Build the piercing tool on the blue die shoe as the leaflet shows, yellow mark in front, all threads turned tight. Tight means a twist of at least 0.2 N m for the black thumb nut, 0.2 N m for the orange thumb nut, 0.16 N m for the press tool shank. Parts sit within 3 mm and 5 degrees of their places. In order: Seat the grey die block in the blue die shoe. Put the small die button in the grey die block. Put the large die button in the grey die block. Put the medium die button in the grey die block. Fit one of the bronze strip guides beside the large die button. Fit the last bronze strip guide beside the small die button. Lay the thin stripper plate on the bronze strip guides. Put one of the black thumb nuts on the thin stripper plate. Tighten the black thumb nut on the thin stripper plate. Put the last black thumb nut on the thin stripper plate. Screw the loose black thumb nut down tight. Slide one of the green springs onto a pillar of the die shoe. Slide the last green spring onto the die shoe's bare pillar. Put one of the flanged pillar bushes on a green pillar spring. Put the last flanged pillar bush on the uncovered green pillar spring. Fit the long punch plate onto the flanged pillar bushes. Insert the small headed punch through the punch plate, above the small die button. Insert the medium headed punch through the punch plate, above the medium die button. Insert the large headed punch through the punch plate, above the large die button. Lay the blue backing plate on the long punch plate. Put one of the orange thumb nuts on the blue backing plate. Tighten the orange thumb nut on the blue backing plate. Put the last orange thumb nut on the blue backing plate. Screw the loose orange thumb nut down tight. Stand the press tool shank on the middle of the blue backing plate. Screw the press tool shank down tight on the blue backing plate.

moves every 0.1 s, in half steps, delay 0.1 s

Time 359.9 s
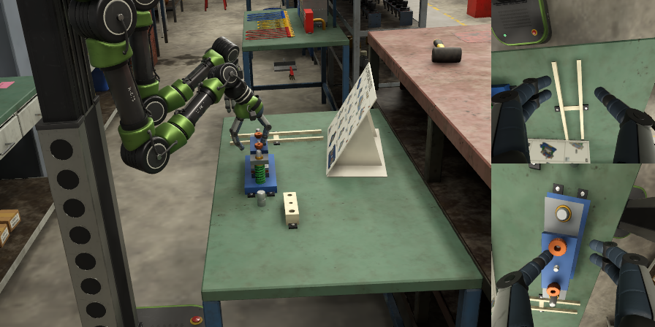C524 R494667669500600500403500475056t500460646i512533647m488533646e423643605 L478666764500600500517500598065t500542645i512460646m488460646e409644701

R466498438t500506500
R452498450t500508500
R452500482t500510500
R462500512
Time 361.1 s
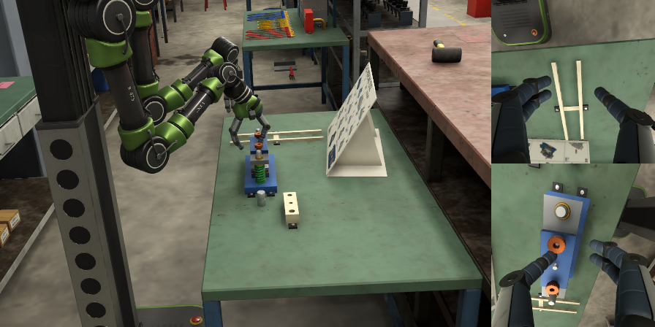C524 R493667670500600500403500475051t500465645i512533647m488533646e423643605 L477667765500600499517501598065t500542645i512460646m488460646e409644701

R468500430t500498500
R452500446t500504500
R450500480t500507500
R462500514t500506500
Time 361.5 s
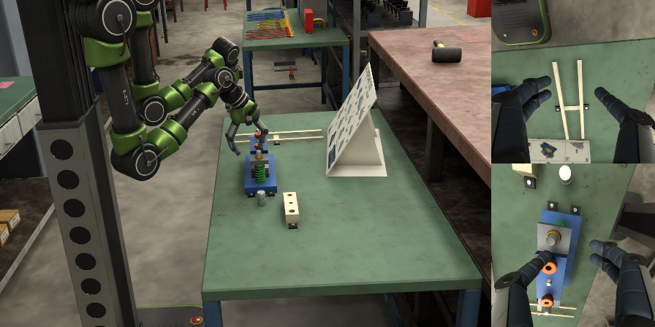C524 R489667660500600500403500475056t500460646i512533647m488533646e417644598 L477666764500600500517500598065t500542645i512460646m488460646e409644701

R486500544t500504500
R508500560t500503500
R528498558
R542498546
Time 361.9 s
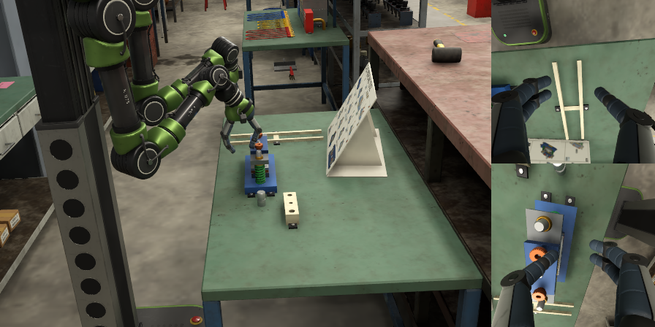C524 R486667666500600500403500475045t500471645i512533647m488533646e418644600 L477666764500600500517500598065t500542645i512460646m488460646e409644701

R546500516t500492501
R540500484t500490501
R516500452t500491501
R492500430t500494500
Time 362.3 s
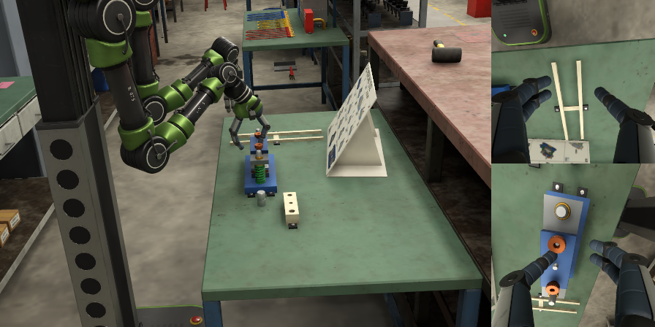C524 R493667670500600500403500475051t500465645i512533647m488533646e423643605 L477667765500600499517501598065t500542645i512460646m488460646e409644701

R468500430t500498500
R454500446t500503500
R452500480t500507500
R462500512t500507500
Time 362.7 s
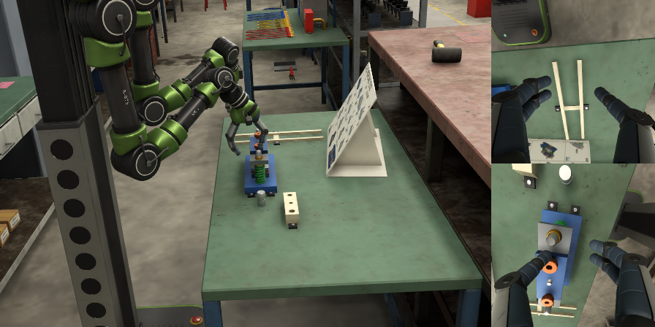C524 R489667660500600500403500475056t500460646i512533647m488533646e417644598 L477666764500600500517500598065t500542645i512460646m488460646e409644701

R484500542
R508500560
R528498560
R542498546
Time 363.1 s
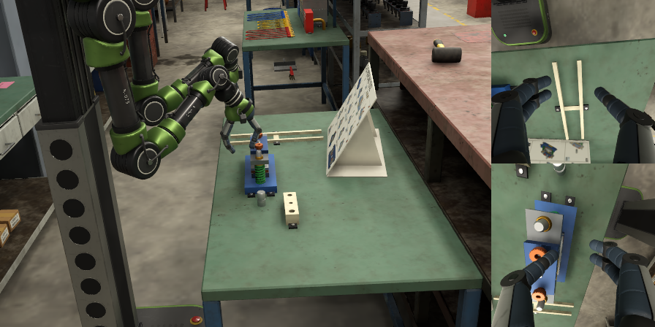C524 R486667666500600499403500475045t500471645i512533647m488533646e418644600 L477666764500600500517500598065t500542645i512460646m488460646e409644701

R546500516t500492501
R542500486t500500501i500497500m500497500
R542502472t500503501i500495500m500490500
R542502472500498500500t500504500i500495500m500495500
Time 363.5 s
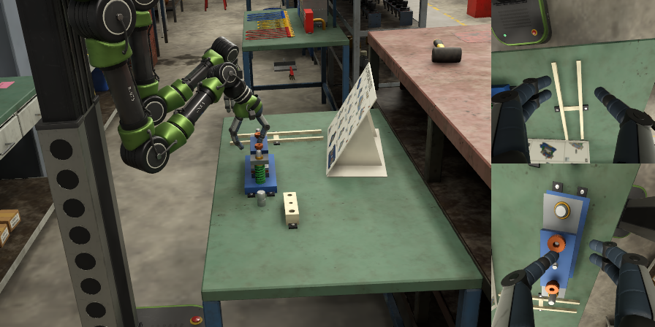C524 R492667671500600500403500475046t500470645i512532647m488532646e423643605 L477666765500600500517500598065t500542645i512460646m488460646e409644701

R534502476500476498500t500501500i500495500m500495500
R518500488500450498500t500501500i500495500m500496500
R506498496500450498500t500502500i500499500m500499500
R500498500t500508498i500495499m500495499
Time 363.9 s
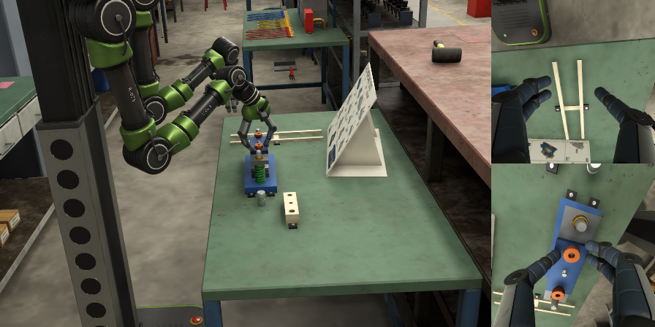C524 R498667667500600500409500458035t500473646i512525647m488524646e424643605 L477666764500600500517500598065t500542645i512460646m488460646e409644701

Rt500502500i500498500m500499500
Rt500506498i500494499m500494499
Rt500503501i500496501m500496501
Ri500496501
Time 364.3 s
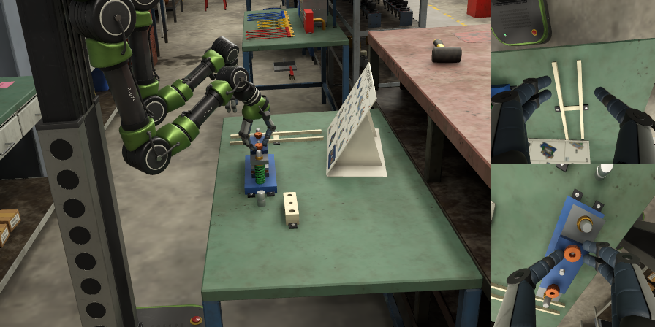C524 R499667668501600500413500451028t500478645i512522646m488522646e424643604 L477666764500600500517500598065t500542645i512460646m488460646e409644701

Rt500497501i500496501m500496501 L498498498
Ri500494500m500495500
Ri500494500m500494500
Ri500494500m500494500
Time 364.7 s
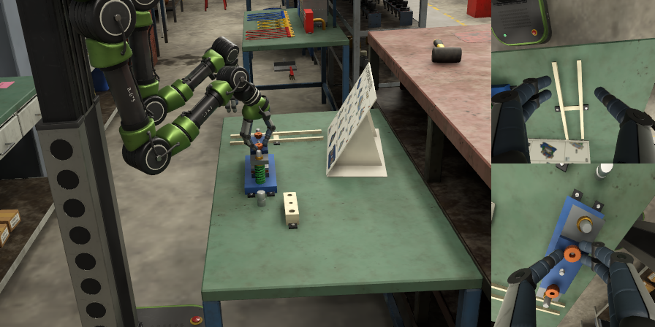C524 R499667667501600500413500451023t500477646i512517647m488517647e424643604 L477666764500600500517500598065t500542645i512460646m488460646e409644701

Ri500494500m500497500
Rt500504499i500496498m500496498
Rt500514495i500490495m500489495
Rt500522491i500483492m500483492
Rt500525488i500480490m500480490
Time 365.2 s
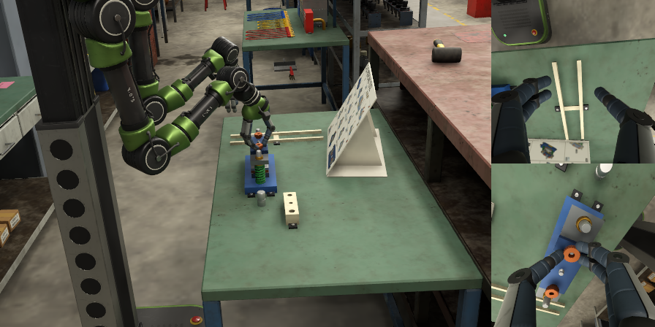C524 R498667667501600500413500451016t500479645i512512646m488512646e424643604 L477666764500600500517500598065t500542645i512460646m488460646e409644701

Rt500523490
Rm500479491
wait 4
R498496500
hold
hold
R498496500500518500500
R498496500500538500500
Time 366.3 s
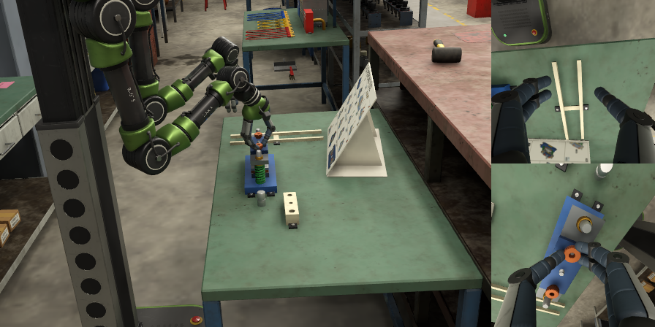C524 R499667667500600500413500451015t500480644i512511646m488512646e424643604 L477666764500600500517500598065t500542645i512460646m488460646e409644701

R498496500500552500500
R498496500502556498500
R498496500502556498500
R498496498500554498500
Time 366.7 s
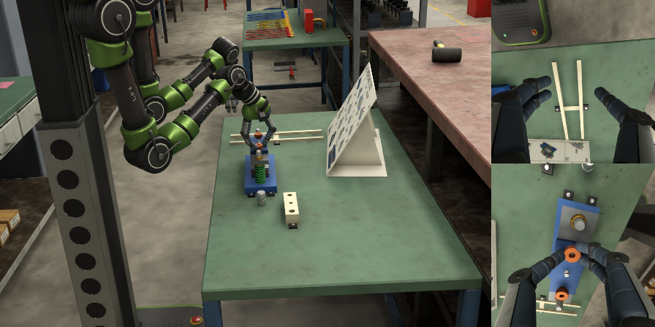C524 R498667668500600500404500474015t500480644i512511646m488513647e425642606 L477666764500600500517500598065t500542645i512460646m488460646e409644701

R498496498500540498500i500481491m500478489
hold
hold
hold
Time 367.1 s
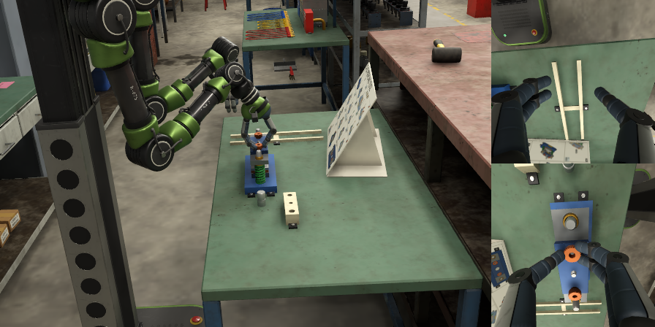C524 R498667668500600500400500498015t500480644i512511646m488512647e426642608 L477666764500600500517500598065t500542645i512460646m488460646e409644701

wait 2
R498496498500502500500
Rt500512496i500490496m500489495
Rt500501500i500499500m500499500
Rt500499500i500501500m500501500
Rt500498500i500503500m500502500
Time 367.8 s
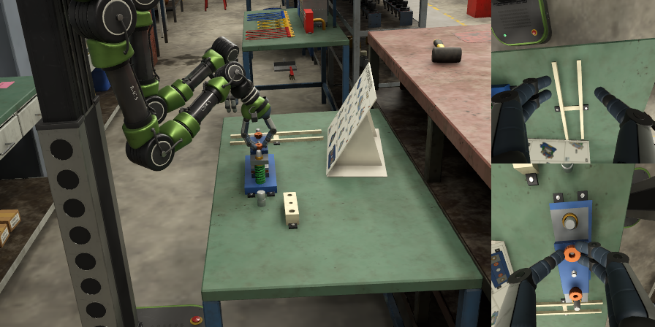C524 R498667668500600500400500498016t500480644i512511646m488513647e426642608 L477666764500600500517500598065t500542645i512460646m488460646e409644701

Rt500497499i500504499m500503499
Rt500497499m500503499
Ri500503500
Rt500500501i500507500m500506500
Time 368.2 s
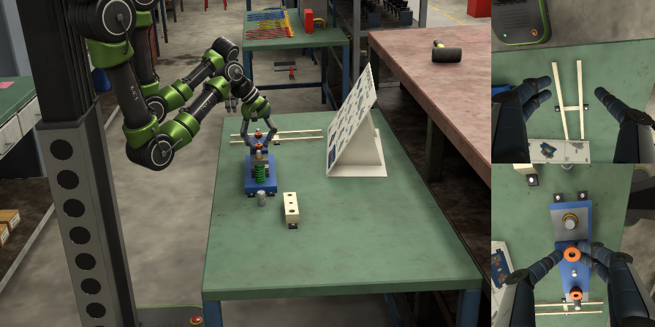C524 R498667668501600500400501499023t500476644i512515646m488517646e426642608 L477666764500600500517500598065t500542645i512460646m488460646e409644701

Rt500502501
Ri500505500
Rt500501501
Ri500501501
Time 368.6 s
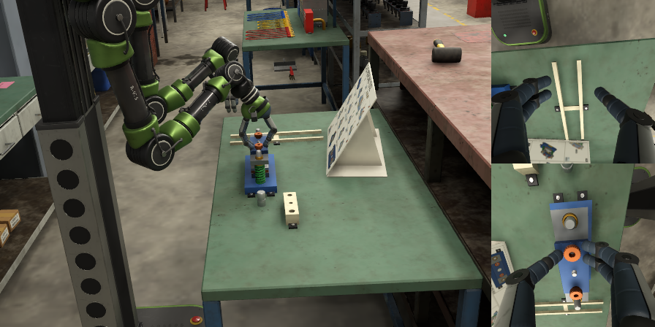C524 R498667668501600500400501499028t500477645i512522646m488522646e426642608 L477666764500600500517500598065t500542645i512460646m488460646e409644701

hold
Rt500499500
hold
hold
hold
R498500496
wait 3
R498478498
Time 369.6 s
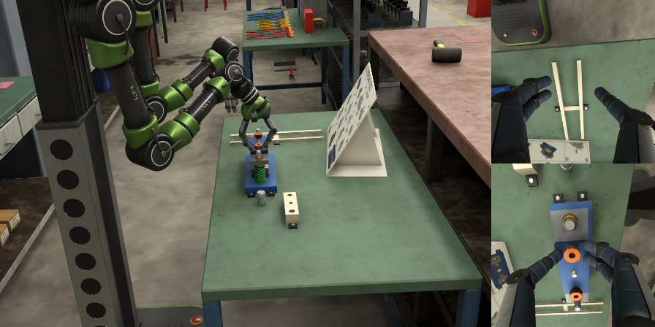C524 R498667667500600500400500499030t500476645i512523647m488523646e426642608 L477666764500600500517500598065t500542645i512460646m488460646e409644701

R498458490t500497500i500504500m500504500
R496448460500496500500
R494454424500490500500
R494480390500482500500
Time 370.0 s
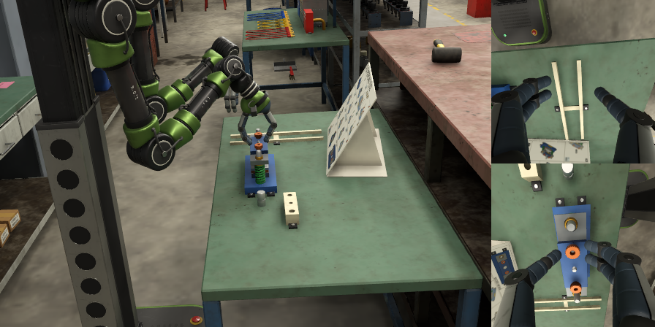C524 R498661664501600500400501498036t500473645i512526647m488526646e426642608 L477666764500600500517500598065t500542645i512460646m488460646e409644701

R498510372500478500500
R506546374500488500500
R514574384500502500500
R514588396498516500500
